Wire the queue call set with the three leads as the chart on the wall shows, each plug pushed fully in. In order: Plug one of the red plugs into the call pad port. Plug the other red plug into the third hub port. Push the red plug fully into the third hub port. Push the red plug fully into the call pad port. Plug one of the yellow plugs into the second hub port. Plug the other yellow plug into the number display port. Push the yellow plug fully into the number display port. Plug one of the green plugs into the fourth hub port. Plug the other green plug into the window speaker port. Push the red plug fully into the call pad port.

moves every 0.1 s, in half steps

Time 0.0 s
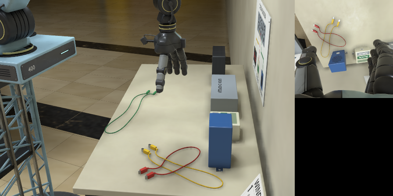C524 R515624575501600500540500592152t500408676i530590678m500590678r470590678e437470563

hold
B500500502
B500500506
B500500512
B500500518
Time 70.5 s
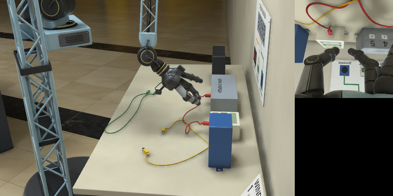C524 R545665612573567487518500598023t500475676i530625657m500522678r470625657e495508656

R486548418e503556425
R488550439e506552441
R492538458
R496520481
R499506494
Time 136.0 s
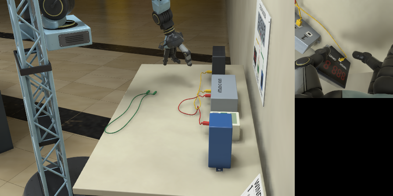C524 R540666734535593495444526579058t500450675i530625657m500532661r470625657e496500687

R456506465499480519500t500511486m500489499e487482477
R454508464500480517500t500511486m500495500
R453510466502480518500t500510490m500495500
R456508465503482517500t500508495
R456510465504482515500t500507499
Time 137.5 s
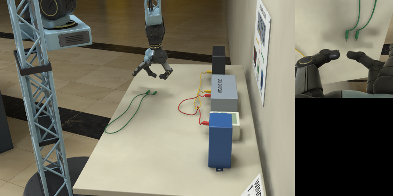C524 R506676708504598521411494544017t500478657i530623658m500518660r470623658e490501654

R475520476511490498500
R479522478511490498500m500501500
R485522483509492497500
R491522484506494494500
R495520487506494494500
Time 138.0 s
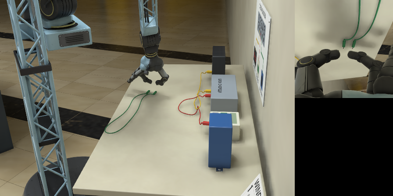C524 R501682703505595530407493536019t500478658i530625657m500520660r470624657e487513631

R497520491506496494500
R498512496
R499504497501500498500
hold
hold
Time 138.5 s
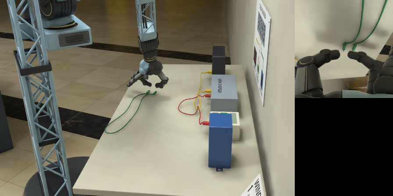C524 R500685701506594532406495534019t500478658i530625657m500520660r470624657e484520622

R498510506500502500500
R498520513500506500500
R498530521500508500500
R499536523500510500500
R499534519
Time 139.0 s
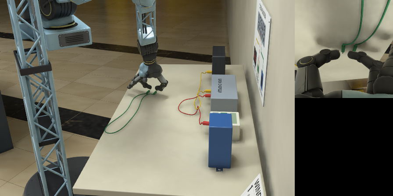C524 R500691705508594532408494539019t500478658i530625657m500520660r470624657e485533616

R499530509
R499526502501502498500
R500522500
R500516500
R500512500
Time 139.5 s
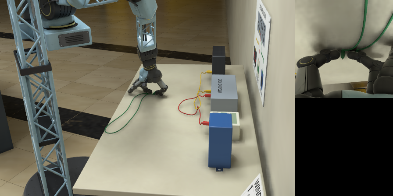C524 R500697706509594532409494541018t500478658i530625657m500519659r470624657e486542612

hold
hold
Rm500502503
Rm500503504
hold
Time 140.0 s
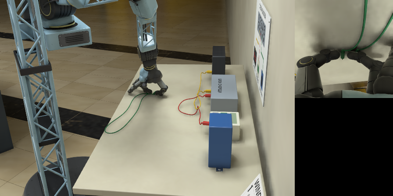C524 R500698706508594533409494541017t500478658i530625657m500518658r470624657e486542613

R499504497
Rm500503504
R499504497m500503504
hold
R498506499m500503503
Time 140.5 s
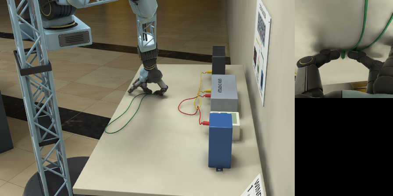C524 R500697706508594533409494541018t500478658i530625657m500519661r470624657e486541612

Rm500503502
hold
R497504501m500504502
hold
hold
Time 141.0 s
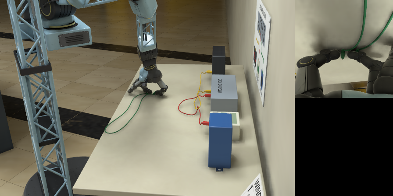C524 R500697706508594532409494541018t500478658i530625657m500519660r470624657e486542612

hold
Rm500504502
hold
hold
hold
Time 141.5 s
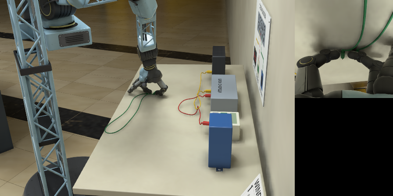C524 R500697706508594532409494541019t500478658i530625657m500520660r470624657e486542612

R497504501
hold
R498504499
Rm500503501
Rt500502500m500499500
